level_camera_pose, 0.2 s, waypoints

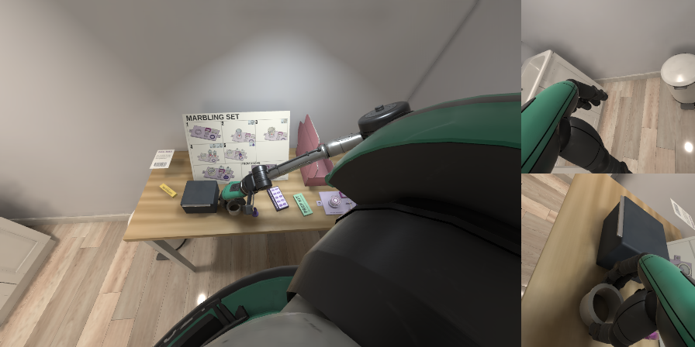R -90 612 335, 0 100 1, -98 0 21, 44, tips 15 14 125, 25 72 126, 7 73 125, -10 41 58, -21 40 53. L -606 337 -39, 0 100 0, 63 0 -78, 96, tips 15 12 123, 21 -106 124, 4 -106 125, -13 -107 122, -28 -104 102. Base. Head -39 49. Camera 639, 2 77 64, 100 -3 0
R477653334500600501402500521044t500500500i500500500m500500500r500500500l500500500 L348584240500600500563500422096t500500500i500500500m500500500r500500500l500500500 B500500500 E500500

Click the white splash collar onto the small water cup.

R477653334500600501402500521029t503537490i497480495m499480493r500501499l500501499
